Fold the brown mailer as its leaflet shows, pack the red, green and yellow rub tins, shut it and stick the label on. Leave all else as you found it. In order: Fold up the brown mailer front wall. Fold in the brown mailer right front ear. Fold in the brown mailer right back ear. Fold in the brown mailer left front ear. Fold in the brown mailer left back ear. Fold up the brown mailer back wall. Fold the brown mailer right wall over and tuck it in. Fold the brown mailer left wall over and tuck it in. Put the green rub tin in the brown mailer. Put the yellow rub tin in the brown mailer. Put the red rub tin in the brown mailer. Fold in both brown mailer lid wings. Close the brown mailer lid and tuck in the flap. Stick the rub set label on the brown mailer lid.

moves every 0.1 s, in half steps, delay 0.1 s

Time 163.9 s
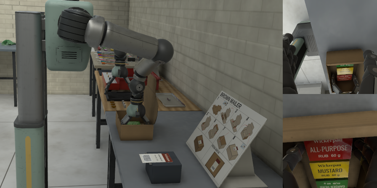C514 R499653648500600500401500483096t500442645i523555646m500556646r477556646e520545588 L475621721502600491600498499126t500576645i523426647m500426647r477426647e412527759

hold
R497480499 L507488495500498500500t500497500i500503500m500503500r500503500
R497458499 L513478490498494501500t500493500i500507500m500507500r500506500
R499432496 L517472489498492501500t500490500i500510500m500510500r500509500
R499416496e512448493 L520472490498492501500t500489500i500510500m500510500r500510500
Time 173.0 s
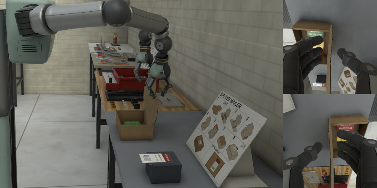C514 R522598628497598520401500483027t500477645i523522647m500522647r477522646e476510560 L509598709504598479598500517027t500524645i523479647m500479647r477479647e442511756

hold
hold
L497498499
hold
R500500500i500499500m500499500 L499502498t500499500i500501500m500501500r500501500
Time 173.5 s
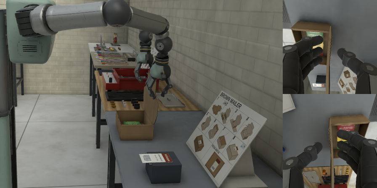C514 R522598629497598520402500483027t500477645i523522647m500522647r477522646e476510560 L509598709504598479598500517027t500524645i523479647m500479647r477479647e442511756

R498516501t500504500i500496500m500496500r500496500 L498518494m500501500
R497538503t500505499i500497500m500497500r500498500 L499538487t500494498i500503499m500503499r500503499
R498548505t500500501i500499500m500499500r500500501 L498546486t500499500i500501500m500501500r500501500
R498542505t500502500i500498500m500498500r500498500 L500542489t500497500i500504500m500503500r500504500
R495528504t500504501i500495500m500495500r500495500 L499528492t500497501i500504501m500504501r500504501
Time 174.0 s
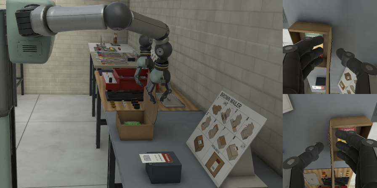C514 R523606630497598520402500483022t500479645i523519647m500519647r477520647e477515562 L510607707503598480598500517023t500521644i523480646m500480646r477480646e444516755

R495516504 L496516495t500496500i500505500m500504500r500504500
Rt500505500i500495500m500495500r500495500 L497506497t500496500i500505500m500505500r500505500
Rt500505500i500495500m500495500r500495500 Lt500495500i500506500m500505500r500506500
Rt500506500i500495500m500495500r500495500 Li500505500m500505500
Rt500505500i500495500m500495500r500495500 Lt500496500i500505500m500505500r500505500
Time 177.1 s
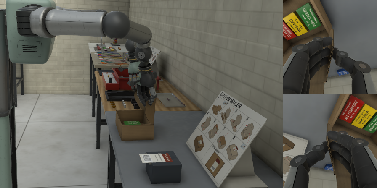C514 R512610634517598512443500582000t500492644i523504646m500507646r477509647e477521558 L502610699520598494526501596000t500509644i523497646m500494646r477493647e441522758

R481502516510564498500e505494524 L488500477491436495500e516492481
R481502516511560496500e506494519 L487502477491442493500i500512494r500520490e514484481
R476504510513546490500e501508504 L482504481493456488500e506496493
R472512505516532485500 L476510484493468481500e497512508
R462522496516518476500 L462520487494482470500
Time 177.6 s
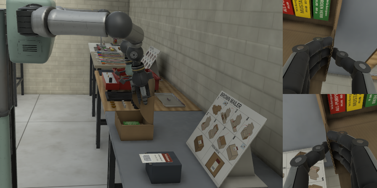C514 R508611639526596510493492599000t500492644i523504645m500507646r477510647e478521562 L499611693528596499473508596000t500509644i523497646m500494646r477492647e444521754

R451532492515506468500 L451532490496494463500
R451540490513500462500e487560468 L449540492500500461500
R457544489513500462500 L454546493502500462500
R461548490513498467500 L460548492501502465500e475552519
R472542490508496471500t500520489i500491496m500487495r500485494 L469544497501502471500
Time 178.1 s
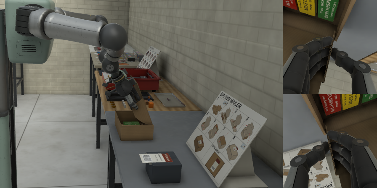C514 R497618638555581520495479598000t500493644i523505646m500507646r477509646e475533555 L489618690559581499472521594000t500509644i523496646m500494646r477493647e439532760

R487520490498490484500t500507497i500496498m500495498r500495498 L481528501502500484500
R501500493490484497500t500499500i500500499m500500499r500500501e498478486
R507494497494486500500i500501500m500500499r500501500 L497506503i500514493r500521490
R502496499498494501500t500500499m500501500
Rt500500499i500502500m500501500r500500499
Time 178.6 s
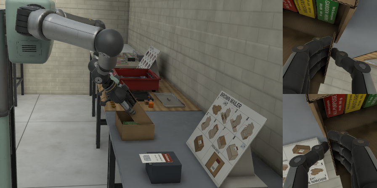C514 R494622637563573526483481597000t500490645i523505646m500508646r477511648e472535549 L485623690570571500476524594000t500508643i523496646m500494646r477492647e435537763

R496494501t500498499i500504500m500503500r500502499
R488484496496492500500t500494499i500509500m500507500r500506499
R478474489491486499500t500492500i500510500m500508500r500508499
R475472486493488499500t500492500r500505500e498476490
R480472482t500497500i500503500m500502500r500500501
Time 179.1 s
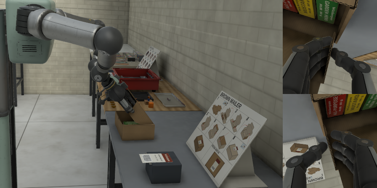C514 R492619635561574527477484596011t500485644i523513646m500514646r477516646e471533547 L485623690570571500476524594000t500508643i523496647m500494646r477493647e435537763

R493472455t500497500i500504500m500504500r500501500 L497506503t500475485i500514492r500521489
R507472432499498503500t500495500i500506500m500506500r500504500
R511466442489476509500t500495501
R510460466478454515500
R509456485473444519500
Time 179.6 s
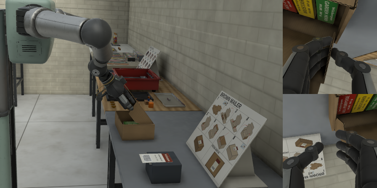C514 R491611623556577529468488594025t500478644i523520646m500520646r477520646e461525531 L485623690570571500476524594000t500508643i523496646m500494646r477493647e435537763

R508452493472442522500e496440500
R507452495472442522500e507438517
R504454499473442519500
R497458503484442504500
R491460510500442489500
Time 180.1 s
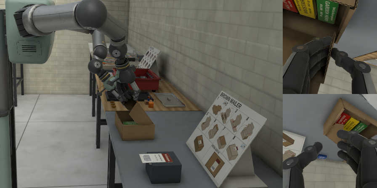C514 R492600620523593530424498565028t500476645i523522646m500522647r477522647e460510530 L485623690570571500476524594000t500508643i523496646m500494646r477493646e435537763

R481460516509440479500
R474460528516440474500
R470464538517442474500e474508472
R469468547517442472500e483506483
R473478556519442471500e493514488 Lt500476486i500515492m500514494
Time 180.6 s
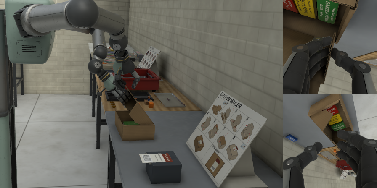C514 R488589626518586548402512516028t500476645i523522646m500522647r477522647e452511523 L485623690570571500476524594000t500508643i523496646m500494646r477493646e435537763

R477490561520448470500e501524493
R479504571529464469500e506536498
R478514578535480469500
R484510552524492480500
R494502517
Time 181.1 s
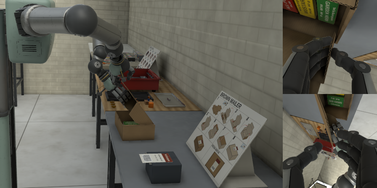C514 R482587645517567572410541483028t500476645i523522646m500522647r477522647e453518522 L485623690570571500476524594000t500509643i523496646m500494646r477493646e435537763

hold
hold
hold
hold
R499500503
hold
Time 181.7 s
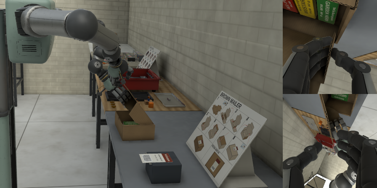C514 R481588647518564575412544484028t500476645i523522646m500522647r477522647e453520522 L485623690570571500476524594000t500509643i523496646m500494646r477493646e435537763

R499500503
hold
hold
R506524509502494495500t500502500i500499500m500498500r500498500
R513548516503488490500t500506500i500496500m500495500r500495500
R519550520501490493500
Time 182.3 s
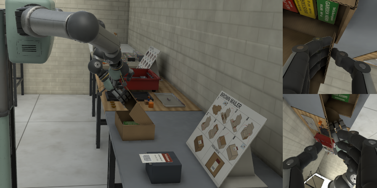C514 R482592648518563576413546482027t500477645i523522646m500521647r477521647e454522523 L485623690570571500476524594000t500509643i523496646m500494646r477493646e435537763

R522540521t500506500i500496500m500495500r500495500
R518530519t500506500i500496500m500495500r500495500
R512522513t500505500i500496500m500495500r500495500
R507512506t500505500i500496500m500495500r500495500
R503506503t500505500i500496500m500495500r500495500
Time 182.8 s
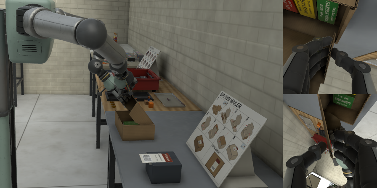C514 R488601653517562577415548480010t500486645i523515646m500513647r477513647e460528529 L485623690570571500476524594000t500509643i523496646m500494646r477493646e435537763

Rt500505500i500496500m500495500r500495500
Rt500505500i500496500m500495500r500495500
Rt500505500i500496500m500495500r500499500
Rt500501500i500496501m500495500
Ri500496500m500499499
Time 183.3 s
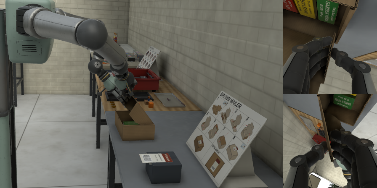C514 R488602653517562577415548480000t500490646i523510647m500508647r477511647e460528529 L485623690570571500476524594000t500509643i523496646m500494646r477493646e435537763

Rt500500499i500495500m500500499
Rt500508497i500497499m500495498r500496498
Rt500519491i500493496m500489496r500490496
Rt500528484i500488493m500484493r500485493
Rt500529482i500487493m500482492r500483493 Lt500477487i500516491r500521489
Rr500483492 L496504501t500482491i500512493m500510495r500517492
L496500500504504505500t500494498i500504498m500504499r500506498
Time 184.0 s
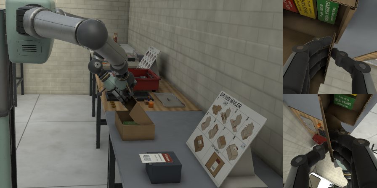C514 R488602653517562577415548480000t500493645i523505645m500507647r477509647e460528529 L485623690570571500476524594000t500509643i523496646m500494646r477493646e435537763

L494494500507506508500t500500499i500499500m500499500r500499500
Rm500482491 L496494500507504506500t500500499e508512493
Re504496505 Lt500500499i500499500m500499500r500499500
Li500499500m500499500r500499500
R498500501 L496494500500502500500t500501500i500497500m500497500r500497500
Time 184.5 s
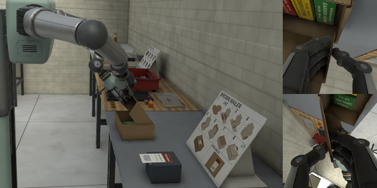C514 R488601653517562577415548479000t500492645i523505645m500507647r477509646e460527529 L484622690568574501478519596001t500512644i523494647m500493646r477491647e436539762

L486484502503508501500t500506500i500491500m500492500r500493500
L475474503507514501500t500509500i500490500m500491500r500492500
L472470500507512501500t500509500r500494500
R497502499 L473472507t500503500i500497500m500498500r500499500
R490508497502500495500 L475480545t500503500i500496500m500497500r500497500
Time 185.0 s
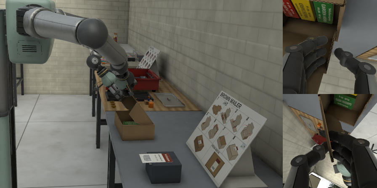C514 R488601653517562577415548479000t500492645i523505645m500507647r477509646e460527529 L480618690567574499485515598016t500519644i523485647m500485646r477484647e435536764

R481518495503500486500 L477490583501502502500t500502500i500495500m500496500r500496500e384472592
R465536493506502467500 L496502586507522512500i500496500e378466583
R452556489512502450500 L524510570515544522500t500500501e418468548
R451570485516502444500 L558524554519554527500e481472512
R458578480515502442500 L584536548519556527500e525476488
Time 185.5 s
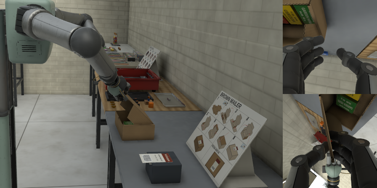C514 R481608652529552580429568482000t500493645i523505645m500507647r477509646e455537525 L479617708559580493501508600024t500522645i523480647m500481646r477480647e413529780

R467582481515502440500 L597540537520558522500
R471578486514502443500 L595538522521560515500
R475562491510502455500 L595536507521562509500
R483540494508502467500 L600534496519562505500e593500426
R497502497504502490500 L592532482519560503500
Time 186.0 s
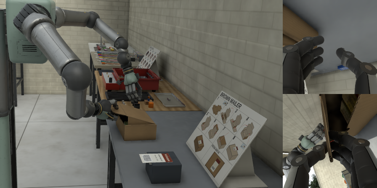C514 R473627650548522585470595492000t500492645i523506646m500507647r477508646e447564531 L504628715537591484554493584023t500521645i523480647m500480646r477480647e428526771

R507464501498502512500e512468487 L581528472520556501500
R521438504494500524500e523434476 L569526453516546498500
R526432507492500529500r500486493e522424474 L562522434511536496500
R532430509493500531500e521420477 L555524417510532494500
R535434512492500529500 L551522408510528492500
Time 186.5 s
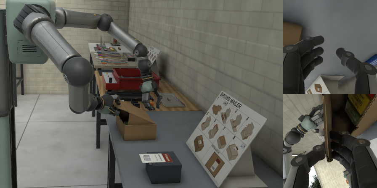C514 R476618650547528584461592491000t500492645i523507646m500507647r477507646e449556527 L526636704528594482586483548023t500521645i523480647m500480646r477480647e449528747

R537442511493498525500i500485493r500488495 L542524401508524493500
R534456510495498519500 L530526404507518495500
R526470507496500512500 L522530405503510497500
R517480506499500507500 L517532409501504497500
R508490503 L507522443
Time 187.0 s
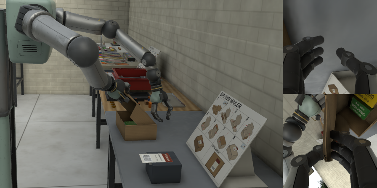C514 R486606652539542582442580486000t500492645i523508646m500507647r477506646e453541525 L537644678529594483593477529023t500521645i523480647m500480646r477480647e458536721

L500506483
hold
hold
Ri500483492r500489495 L496498501
hold
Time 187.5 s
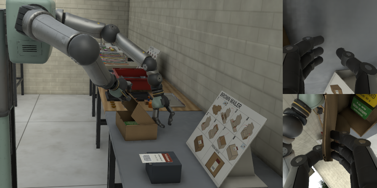C514 R487605653538543582441579486000t500492645i523508646m500507647r477506646e454540525 L538647670529594483593476528023t500521645i523480647m500480646r477480647e459540713

hold
hold
hold
L496504501500496500500
R498500501500500494500 L494510500500494500500
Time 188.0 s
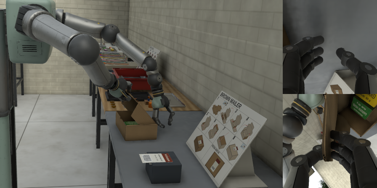C514 R487605652538543582441580486000t500492645i523508646m500507647r477506646e454540525 L538647670529594483593476528023t500521645i523480647m500480646r477480647e459540713

R505510502507496474500 L486508497
R512522502512494454500r500490496 L484500498500498500500
R509528501514496449500 L487496501
R511530500512500450500e502566532 L486500497
R513538501511504452500i500485493m500484492r500488494e506568541 L485500495i500499500
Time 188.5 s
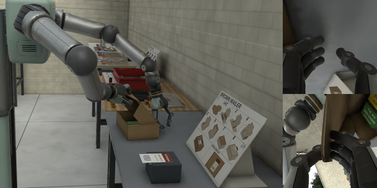C514 R488608653546519587473596493000t500492645i523506646m500506646r477506645e453552528 L537648670530594484592476532021t500521645i523482647m500483646r477484646e459541714

R515544500510504455500 L484500493m500496501r500495501
R515542500510502459500 L483500494i500497500m500495501r500494501
R513536501508502467500t500523487i500493496m500488494r500487494 Lr500493501
R507526501504504483500t500508496i500499499m500496498r500493497 Lm500494500r500493500
R501516502t500499500i500503501m500500499r500497499 Li500497500r500492500
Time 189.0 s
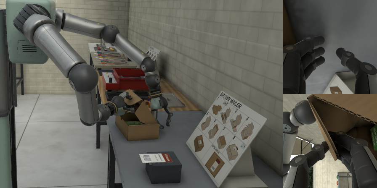C514 R490615653549496587505600502000t500491645i523501644m500506647r477513648e452565536 L536648670530594484592476532021t500521645i523481646m500482647r477483647e459540714

R499510503499502503500 Lr500492500
R501508502i500504502m500501500r500497499 Li500500501m500495501r500491501
R501508502t500503499m500502500r500498498 Li500501501
R501510502t500501498i500504500m500504500r500500498 Li500501500
R501510502t500498498i500508500m500508500r500503498
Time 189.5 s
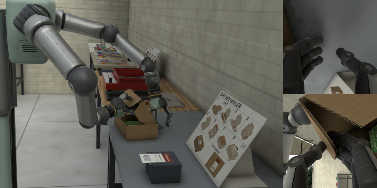C514 R490617653550495587506600502005t500485646i523504645m500507646r477514648e451567537 L536648670530594484592476531026t500521645i523479647m500478647r477480647e459540715

R501510502498500505500t500495498i500512501m500511501r500507499 Lm500499500
R501510502497502510500t500492498i500515502m500512501r500512499 Lm500500499
R501508502496504510500t500489498i500515501m500512500r500512500 Lm500501500
R498506501495506515500t500487498i500514501m500512500r500512501 Lr500496500
R496506500494510522500t500486498i500513500m500512500r500511501 L493498499m500502500
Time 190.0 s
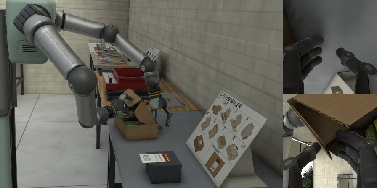C514 R490619653551500586500600500033t500472645i523522646m500522647r477525646e451568538 L535648670530594484592476531026t500521645i523480647m500478647r477478647e459540715

R491506499492512527500t500485498i500513500m500512500r500511500
R489504500489512530500t500485498i500512500m500512500r500510500
R488504498487514533500t500489499e509476490 Lm500501500r500497501
R487506499486514534500t500494500m500505500r500503500
R485510500484514535500t500500501 Lr500498500
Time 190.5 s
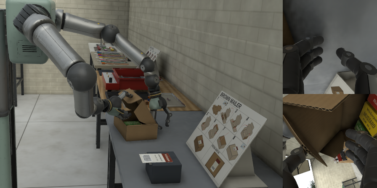C514 R488621652558522579473596493070t500450642i523538647m500538647r477539647e451564534 L535648669530594484592476531024t500521645i523480647m500479647r477478647e459540715

R486512502482516535500t500504502 Lr500499500
R486516502480518536500t500508502 Lr500499500
R484518504477520535500t500510502 Lr500499500
R487520505475520534500t500513502 Lr500499500
R489514504476516531500t500515502
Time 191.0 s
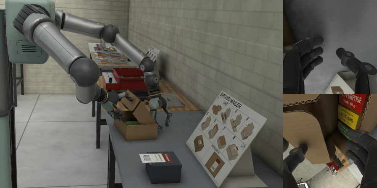C514 R483624652558551563444582485073t500449644i523539647m500539647r477539647e454560534 L535648670530594484592476531024t500521645i523480647m500480647r477480647e459540715

R478492498483508528500t500514502 L500500500
R462468496492500527500t500511501e521446494 L503498501
R465464499491500525500e539436517 Lr500499500
R480466504486504523500e561430549 L501496502r500501500
R493466505483506522500t500502500e566426573 Lr500502500
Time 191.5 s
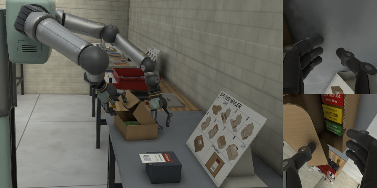C514 R477620651547571553426564480057t500464646i523539647m500539647r477539647e461549537 L536648669529594484592476531024t500521645i523480647m500480647r477478647e459540714

R500466504480508521500t500500499e562430585 L502500506
R503458507475510523500t500498500e560420607
R508444510467512526500t500496500
R516438513463514526500t500495500e538396621
R522440517463514521500t500495500e521384612
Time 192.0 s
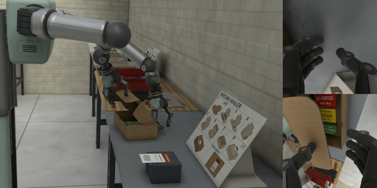C514 R478609653533589532412541475058t500463645i523539647m500539647r477539647e477529560 L537649670529594484592476531024t500521645i523480647m500480647r477480647e459541714

R529452519465512516500e507394598
R534466521470508512500e496416588
R528482515479506506500e495450562
R513492506
hold
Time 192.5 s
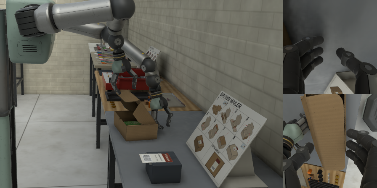C514 R486600657523597506406524475062t500460645i523539647m500539647r477539647e479505584 L536648670530594484592476531024t500521645i523480647m500480647r477480647e459541714

hold
hold
hold
R526508507500494500500e499496498 L497498510500494500500
R550516512500488500500e500500500 L495498515500488500500
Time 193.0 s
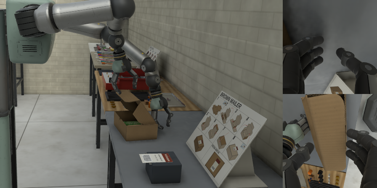C514 R486600657523597506406524474062t500460645i523539647m500539647r477539647e479504585 L536648670530594484592476531024t500521645i523480647m500480647r477480647e459541714

R539518510 L494498511
R510522504 L490498502
R495536498499498503500
R488550496498498505500 L493496499
R492558497499500507500 L494498500
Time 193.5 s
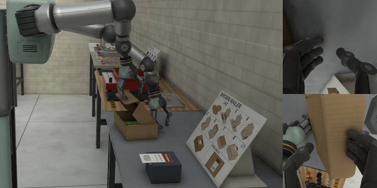C514 R493608658521598507408522469062t500460645i523539647m500539647r477539647e480507586 L535648672530594485590476536024t500521645i523480647m500480647r477480647e459540716

R500558500499500507500 L496500500
R512552504497500510500 L496500500
R516546507496500512500i500499500 L495498498
R510536504500500504500m500499500r500499500
R500530500501500493500i500498500
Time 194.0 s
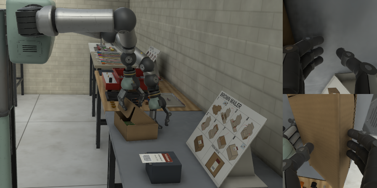C514 R494623658512599504406512469063t500460645i523540647m500540647r477540647e481517590 L535648671530594485590476536023t500521645i523480647m500480647r477480647e459540717

R492526497505500485500m500498500r500498500
R488524496506502483500i500497500
R487522494505502485500m500497500r500497500
R488520496504500490500
R490512497i500497500 Lr500499500
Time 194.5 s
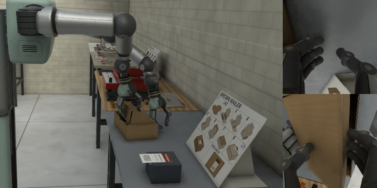C514 R492630658524597508408525470064t500458645i523540647m500540647r477540647e481523589 L535648671530594485590476536023t500521645i523480647m500480647r477480647e459540717

R495504498501500497500m500497500r500497500
Ri500498500m500498500r500498500
Rt500506500i500497500m500497500r500497500
R497502499t500505500i500498500m500498500r500498500
R490506497498500505500t500502500i500499500m500499500r500499500e503500507 L498498501
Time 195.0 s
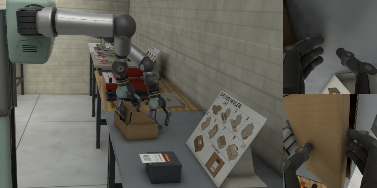C514 R492630658525596508408526470064t500458645i523539647m500539647r477539647e481523589 L535648671530594485590477536023t500521645i523480647m500480647r477480647e459540717

R483512494497500508500t500499500i500501500m500501500r500501500 L501498502
R480514493497500508500t500499500
R480514493499500507500t500501500i500501500m500501500r500501500 L501498502
R478516494t500501500i500502500m500502500r500501500
R478516494t500499500i500504500m500504500r500504500
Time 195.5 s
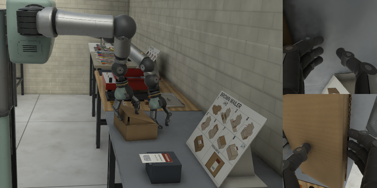C514 R488634656521598507407522470070t500453645i523541647m500541647r477541647e481525589 L535649672530594485590477536023t500521645i523480647m500480647r477480647e459540716

R480518493t500496500i500508500m500507500r500508500
R483520494t500492500i500510500m500510500r500510500
R485522495t500492500r500508500
R487520494
R490516496
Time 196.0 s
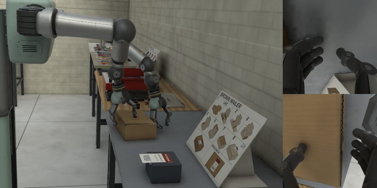C514 R485639655521598507407522470089t500444645i523551647m500551647r477550647e481528589 L535648672530594485590476536023t500521645i523480647m500480647r477480647e459540716

R492512497
R493508499
R495506498t500502500
R495506498t500503501
Rt500505501
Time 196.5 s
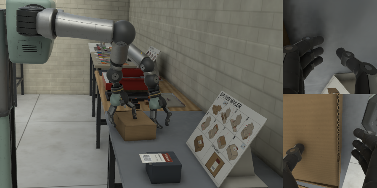C514 R484640655521597507407522470093t500440644i523551647m500551647r477551647e481529589 L535648672530594485590476536023t500521645i523480647m500480647r477480647e459540716

Rt500506501
Rt500507501
Rt500508501 L499496498
R493496499498502505500t500509501 L504488499500502500500
R491486499498504505500t500508501i500499500m500499500r500499500 L508476503500504500500
R491468499t500508501i500495500m500495500r500495500 L502456525
R495448498t500508500i500492500m500492500r500492500 L490438551e496450553
